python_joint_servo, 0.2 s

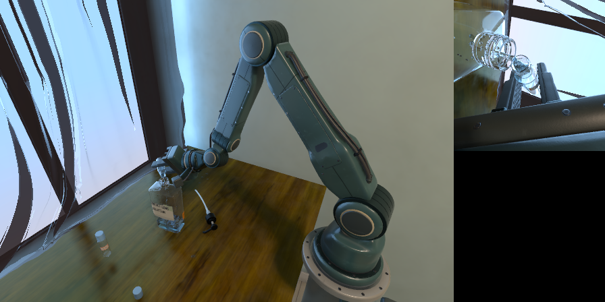R joints 11 38 127 -24 -48 43, 555 -25 955, 91 9 -40, 33 41 85, 23. Camera 64 421 1390, 42 -75 -51, -87 -48 0
arm.servo_j([0.196, 0.661, 2.214, -0.413, -0.832, 0.748])
arm.gripper.move(0.023)

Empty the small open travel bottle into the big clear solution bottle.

arm.servo_j([0.199, 0.662, 2.212, -0.424, -0.835, 0.705])
arm.gripper.move(0.020)
